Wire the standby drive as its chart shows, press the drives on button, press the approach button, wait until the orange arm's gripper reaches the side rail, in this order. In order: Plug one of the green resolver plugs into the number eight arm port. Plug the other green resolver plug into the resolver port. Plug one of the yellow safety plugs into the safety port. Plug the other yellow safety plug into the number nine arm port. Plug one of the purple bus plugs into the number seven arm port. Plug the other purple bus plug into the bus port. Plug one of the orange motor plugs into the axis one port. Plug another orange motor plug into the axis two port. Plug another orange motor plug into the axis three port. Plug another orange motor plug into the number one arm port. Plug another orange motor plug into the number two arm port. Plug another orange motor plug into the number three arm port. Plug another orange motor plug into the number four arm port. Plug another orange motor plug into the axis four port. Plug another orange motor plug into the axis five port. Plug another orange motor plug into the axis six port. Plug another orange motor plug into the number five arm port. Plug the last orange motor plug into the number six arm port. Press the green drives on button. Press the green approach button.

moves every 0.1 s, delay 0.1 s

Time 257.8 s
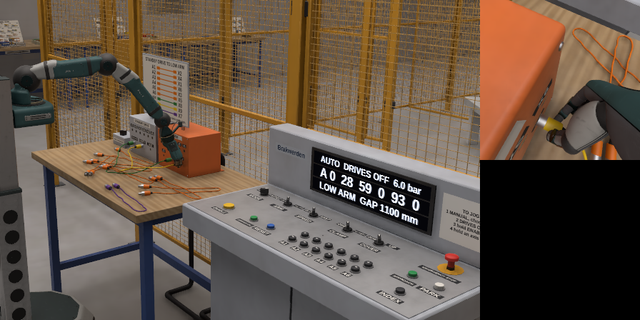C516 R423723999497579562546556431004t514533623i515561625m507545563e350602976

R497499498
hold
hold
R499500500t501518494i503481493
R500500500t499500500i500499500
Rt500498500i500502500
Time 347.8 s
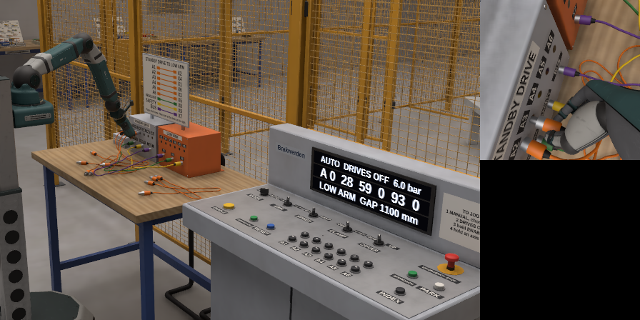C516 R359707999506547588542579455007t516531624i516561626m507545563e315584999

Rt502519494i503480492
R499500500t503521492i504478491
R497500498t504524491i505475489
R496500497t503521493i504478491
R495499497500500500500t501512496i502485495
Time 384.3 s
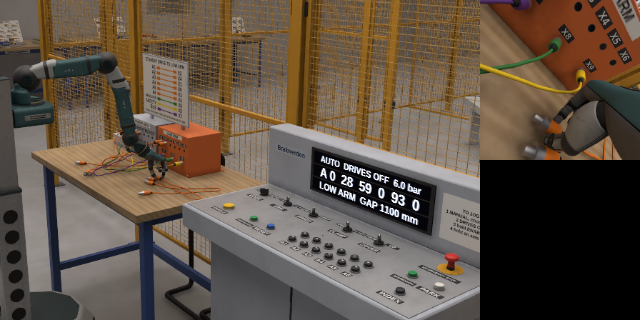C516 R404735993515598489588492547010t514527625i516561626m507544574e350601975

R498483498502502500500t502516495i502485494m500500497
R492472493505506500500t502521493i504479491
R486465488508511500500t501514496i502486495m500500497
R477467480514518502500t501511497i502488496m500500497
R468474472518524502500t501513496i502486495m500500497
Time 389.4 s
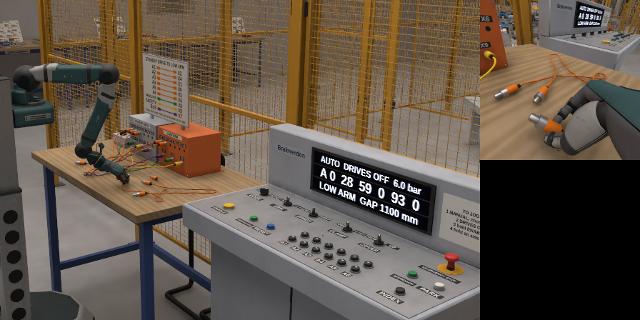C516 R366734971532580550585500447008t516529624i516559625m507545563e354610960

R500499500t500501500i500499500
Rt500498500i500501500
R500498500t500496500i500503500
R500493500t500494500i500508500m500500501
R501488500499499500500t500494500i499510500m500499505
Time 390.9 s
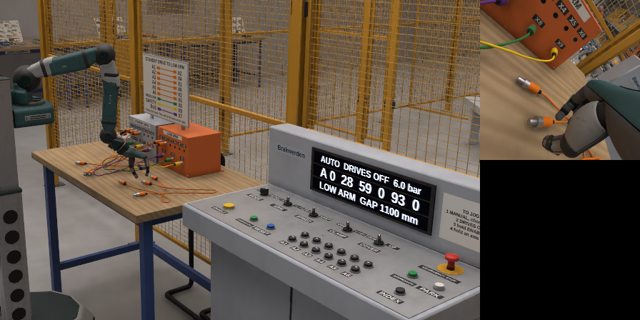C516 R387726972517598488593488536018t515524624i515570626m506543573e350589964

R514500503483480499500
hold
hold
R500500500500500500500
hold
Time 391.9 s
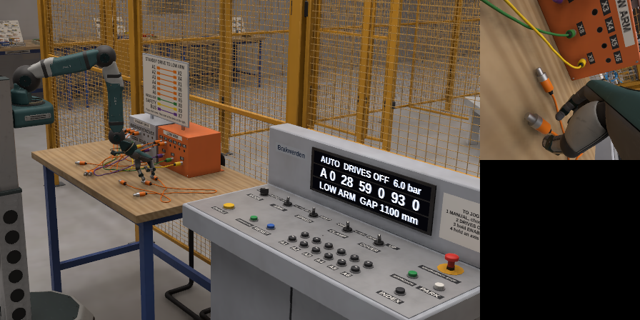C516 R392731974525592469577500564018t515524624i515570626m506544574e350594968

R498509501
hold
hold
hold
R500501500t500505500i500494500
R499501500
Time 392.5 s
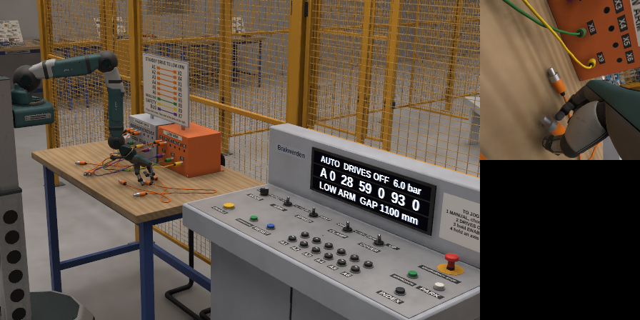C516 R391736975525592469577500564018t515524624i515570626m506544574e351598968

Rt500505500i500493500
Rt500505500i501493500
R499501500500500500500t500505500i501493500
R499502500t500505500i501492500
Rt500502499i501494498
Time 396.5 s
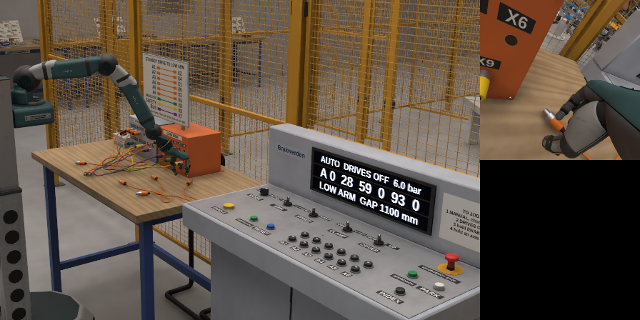C516 R427726981502599510600498502018t515524624i515570625m506543573e352599964

R443501522490480499500
R445501521490480499500
R464501514493487500500
R487501506
R498501502500499501500
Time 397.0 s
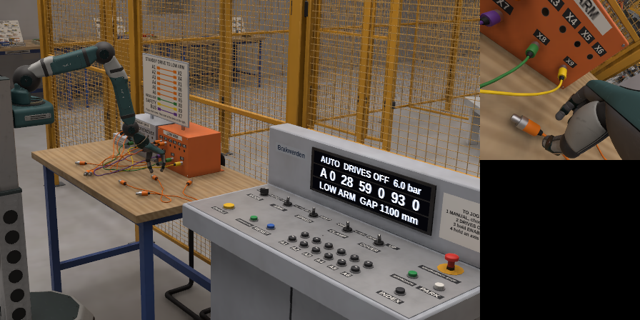C516 R400725989503600494594499535018t515524624i515570625m506544574e348589972

hold
hold
hold
R498511509499497500500
R495522515499495500500
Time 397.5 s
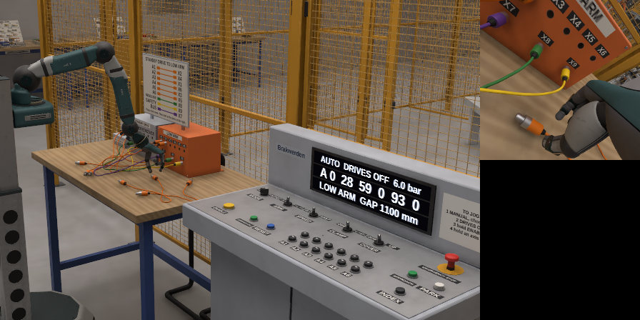C516 R399726990503600493593500536018t515524624i515570625m506544574e348589973

R496523512
R498518506
R499509502
R499503500
hold
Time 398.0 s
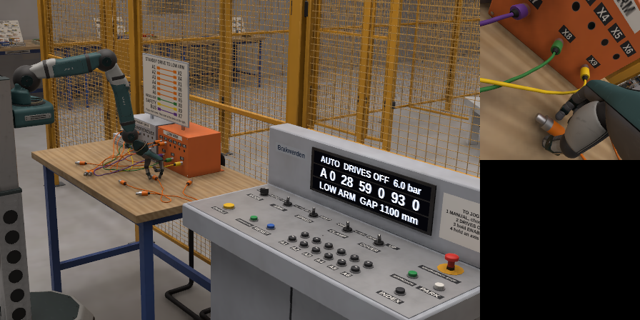C516 R398735995503600493592500540018t515524624i515570625m506544574e349598976

hold
R500500500t500505500i500496500
R500501500
Rt500505500i500496500
Rt500504500i500496500
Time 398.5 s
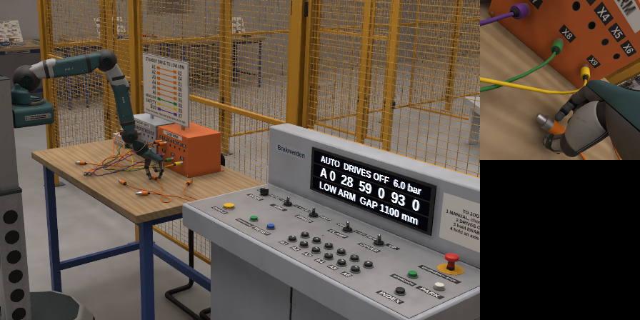C516 R398736995503600493592500540014t516527624i515568625m506544574e349598976

Rt500504500i500496500
Rt500504500i500496500
Rt499504500i500496500
R500500500501502500500t500501500i500499500
R502500499508511502500t500505498i501495498m500500499
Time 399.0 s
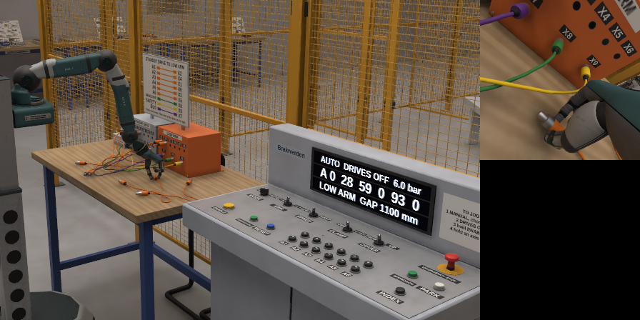C516 R398736995503600493592500540007t516531625i515564626m506544574e349598976

R504500498515521504500t501509497i501492497m500500497
R505500498518526504500t501510497i501490497
R504501497520527502500m500500497
R503501496521526500500m500500497
R502502496521525498500m500500497
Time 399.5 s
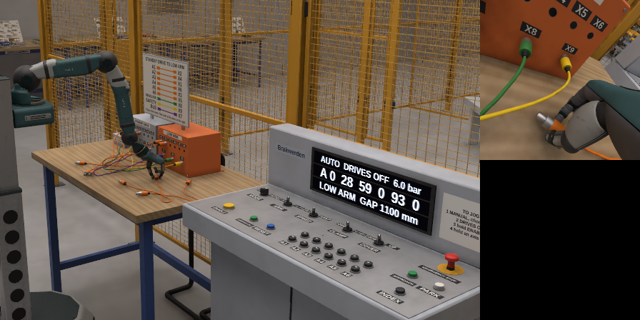C516 R400736995500598519600499504006t515532624i515562625m506544571e350599974

R501502496523524496500m500500497
R500503496524523493500
R500503496525521491500i501492498m500500497
R499504496524518491500
R500503497515510494500
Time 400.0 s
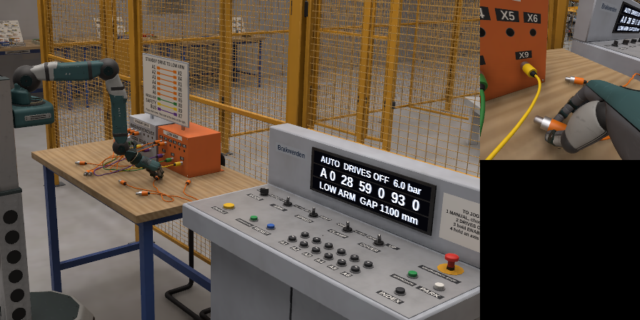C516 R401736994525580555592499460006t515532624i515562625m506544567e352608972

R500501498505503497500m500500497
hold
hold
R500490500500500500500
R500479501501500501500t502516495i503485495m500501500
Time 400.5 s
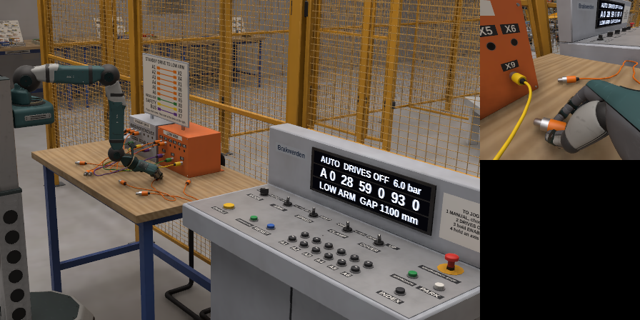C516 R401736994534571562587500452006t515532624i515562625m507544563e352613972

R499469508504502506500t503524491i504478491
R498463516508505512500i504477490
R497460527512509521500t503525490i504476490
R495460537514513527500
R494459542512516530500
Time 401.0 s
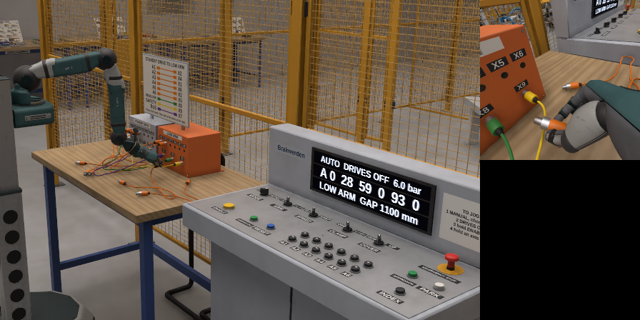C516 R400719999527569568581521446005t516533624i516562625m507545563e348593975

R494461542509517529500
R500474539505515524500
R507491535502511518500t508523491i498475489
R512504526501506510500
R511511515500501503500
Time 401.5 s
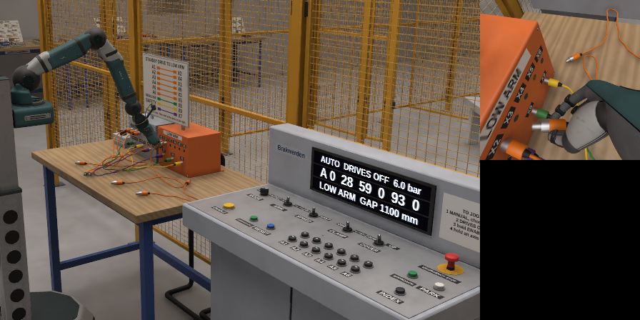C516 R399704999515567573545561435004t512535623i521562625m507545563e338575983

R506508506t509524490i501475489
hold
hold
Rt503524490i504477490
hold
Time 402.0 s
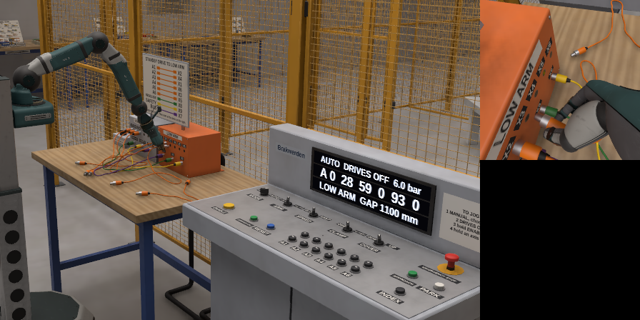C516 R403707999514567572543562434005t520534624i515562625m507545563e339580985

R503499502500497498500t499524491
R505499504499494496500
R504500504499495496500
hold
hold
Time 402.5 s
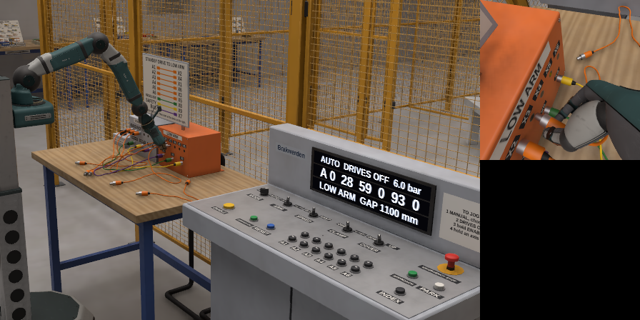C516 R404707999513568573549559436005t520534624i515562625m507545563e339580986

R499499499500500500500
Rt498524490i504476490
R500499499498495498500
R499499499496489495500
R499499499496490495500
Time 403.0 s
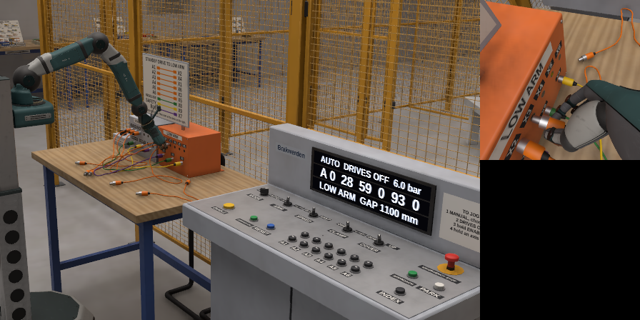C516 R404707999511568572552558437004t516534624i523561625m507545563e339580986

Rt508523491i495475489
Rt512522491
R500500501500500500500
Rt512524490i502476489
hold
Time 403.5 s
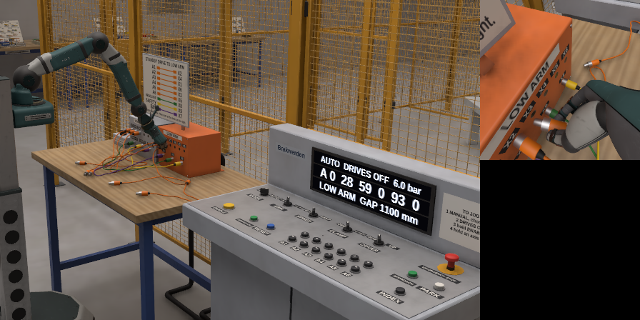C516 R404707999508570571560553441005t516534624i515562625m507545563e339580985

Rt501524490i504476490
R501500500501504503500
R501500500502508505500
R500500501502509506500
R500500501502508506500
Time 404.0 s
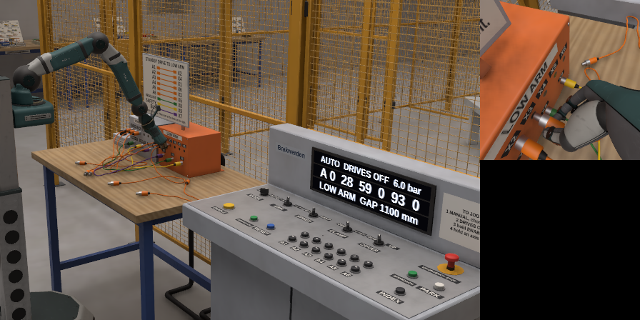C516 R404707999509569571555556438005t520534624i518562625m507545563e339580985

R501500501501505504500
R501500500
hold
hold
R499500499499498499500
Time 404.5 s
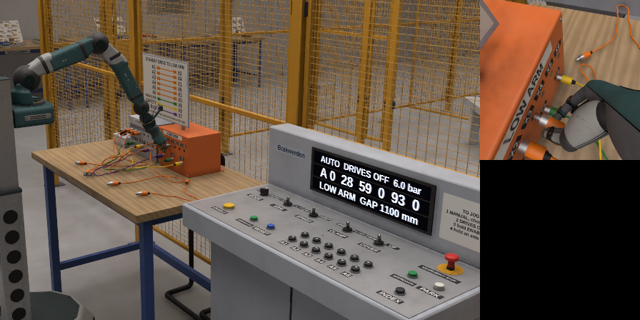C516 R404707999511569572546560435005t520534624i518562625m507545563e339580986

R499500499499496498500
R501499500499497499500t500524491i502475489
R503499502
R504500503
R503500503
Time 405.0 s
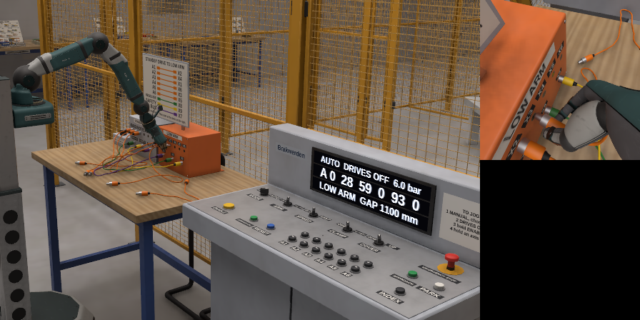C516 R404707999509570571550559436005t520534624i515562625m507545563e339580986

Rt499524490i505476490
hold
R502500501
hold
hold
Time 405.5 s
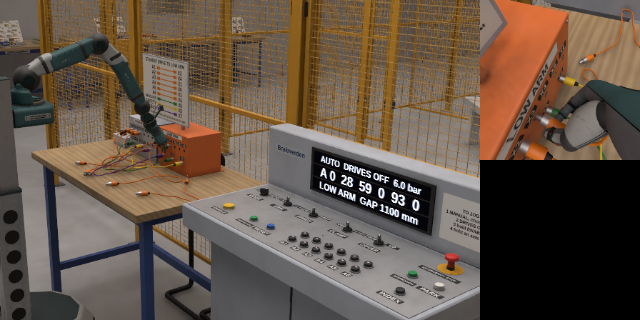C516 R405707999509570571549559436005t519534624i515562625m507545563e340581986

R500499500
R498499498
R496500497t499523490
R495500497
R497500498
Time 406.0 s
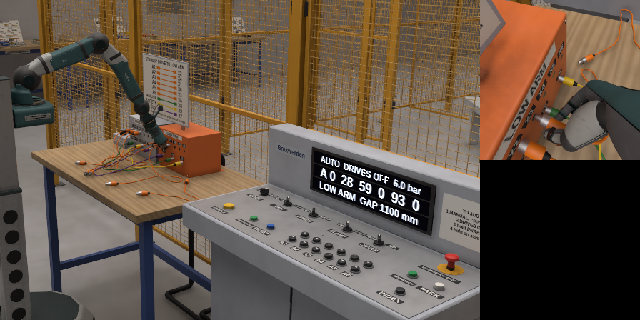C516 R404707999509570571550559436005t519534624i515562625m507545563e339580986

R499500499
hold
hold
R503499501499500501500
R506499503499499502500
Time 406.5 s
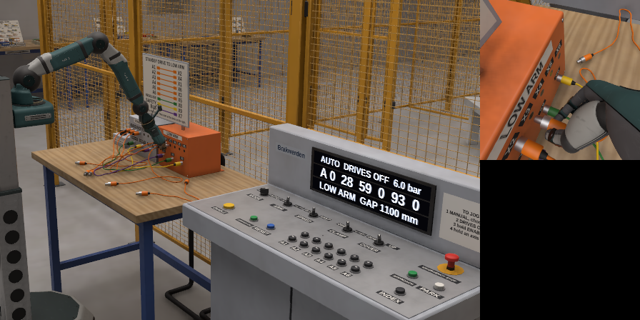C516 R403707999509570571550559436005t516534624i516562625m507545563e339580986

R506500504
R504501503
R502500502
hold
R501500500
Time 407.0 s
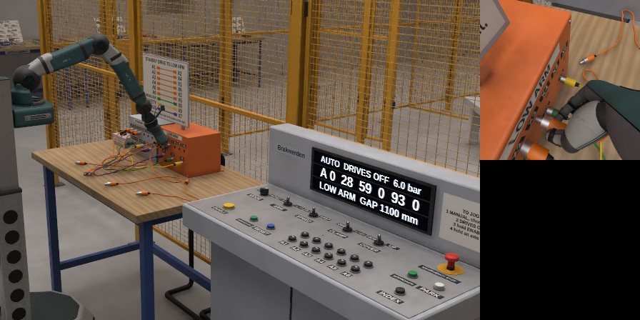C516 R406707999507571570549559436005t516534624i516562625m507545563e340581986

hold
Rt501526490i505473488
R501499502t503533484i507466482
R503499504t503534483i507465481
R505499505
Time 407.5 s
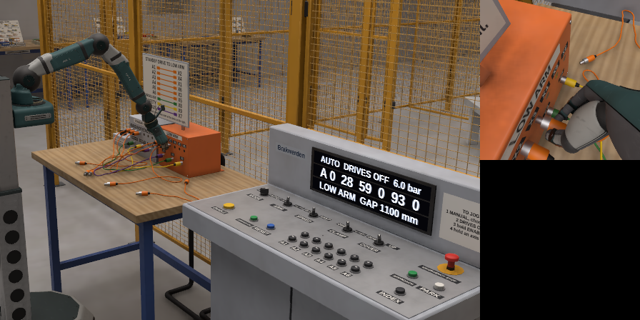C516 R406707999507571570549559436005t516534624i515562625m507545563e340581986

R506499506
R506499507
R506498507
R507498507
R508499508
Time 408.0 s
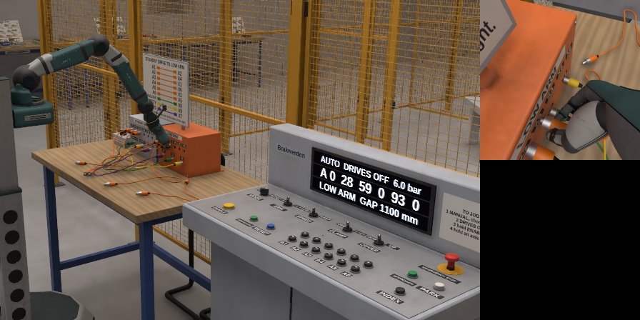C516 R407707999507571570548559436004t514535623i515562625m507545563e340583986

R508499508
Rt506534483
R505498506
R502499504
R500499502
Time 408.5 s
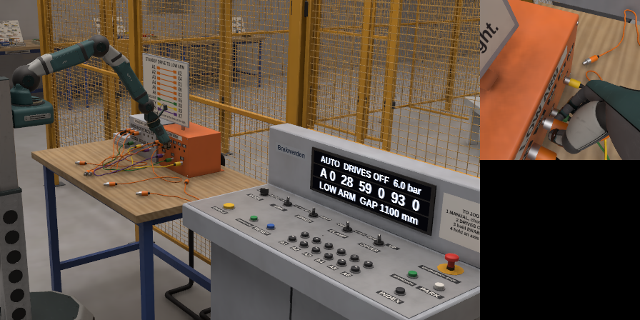C516 R408707999507571570548559436003t512536623i515563625m507545563e340583987

R499499500
hold
R500500501500500500500
hold
hold
R499499501501502501500
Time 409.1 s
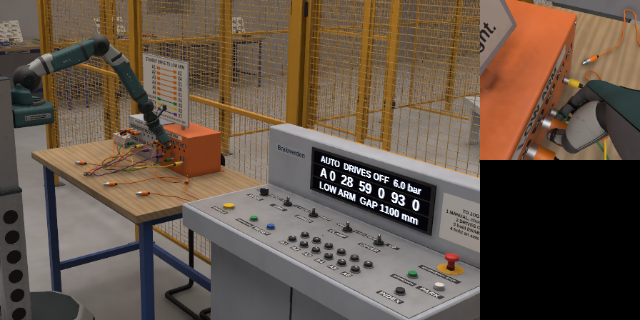C516 R408707999507571570548559436004t514535623i515563625m507545563e340583986

R499499502501504502500
R501499503501503502500
R503498505
R505498506
R506498507
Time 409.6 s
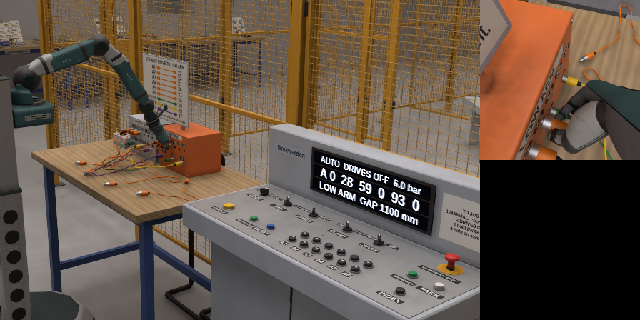C516 R407706999508570571544561434003t513536623i515563625m507545563e340583987

R507498508
R508498508
R506499507
hold
R503499505
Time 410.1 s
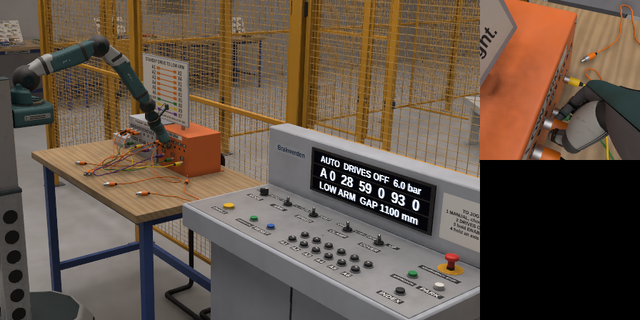C516 R409706999508570571543561434003t512536623i515563625m507545563e340584987

R501499503
R500499501
R499500500
R499500500
hold
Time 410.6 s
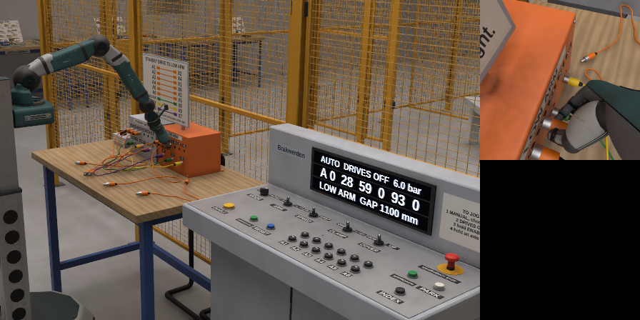C516 R408706999509570571544561434003t513536623i515563625m507545563e340583987

hold
R500500502t502518493i503480493
R501500502t499500500i500499500
Rt500498500i500502500
R500499501t500496500i500504500
R498496497500501500500t501492500i500506500m500500502
R496492490t502491501i501506500m500501504
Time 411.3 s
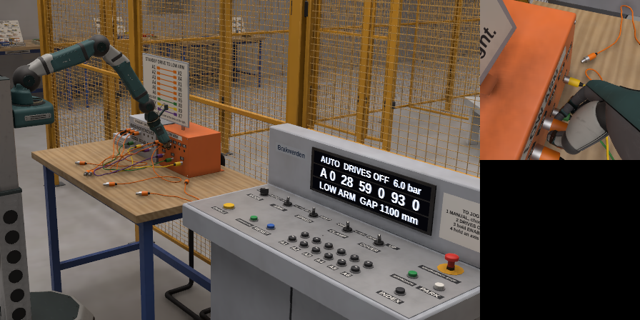C516 R408706999509570571544561434008t513533623i515566626m507545563e340583987

R493485483t501494501i500503500m500498508
R487481480499498499500t501497501i500499500m500498508
R476478484496489496500m500499506
R464478490494480494500m500500503
R454484502492473492500m500500502
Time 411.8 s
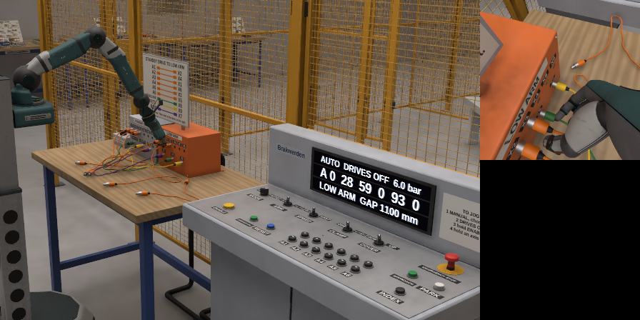C516 R402698999507572569550558435017t514525624i515570626m507543572e336572982

R449492512491468491500
R447496518491466491500
R446497521491466491500
R446499521491465490500
R445501521492465489500
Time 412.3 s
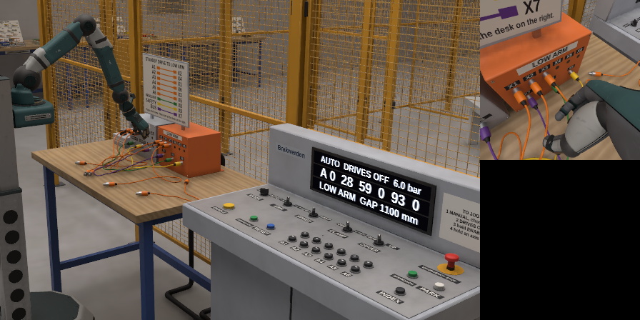C516 R374693999483583554587538469017t515524625i515569626m507543574e325560985

R446507522492465489500
R447515522492466489500
R449524521493467490500
R450529519494468490500
R451532518494468489500
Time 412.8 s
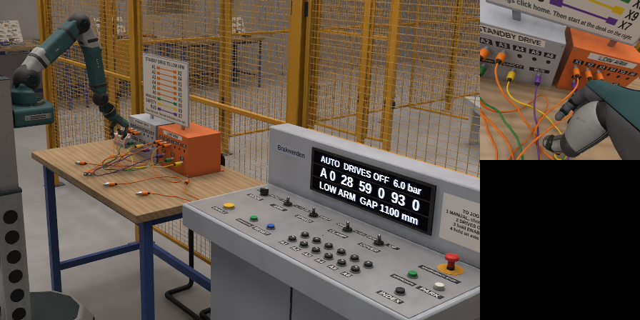C516 R346700999476594525595517527017t515524625i515569626m507543574e317561997

R451533518495468489500
R451533518496468488500
R451533518496468488500
R451533517496468487500
R454531516497469488500
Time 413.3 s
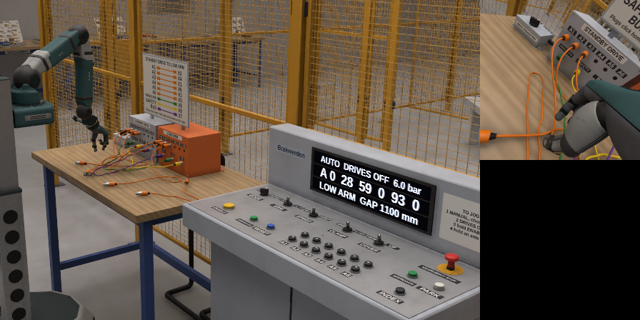C516 R321717999490599504565504576017t515524625i515569626m507543574e310576999

R470520510499481493500
R488507504500494498500
R497501501
hold
hold
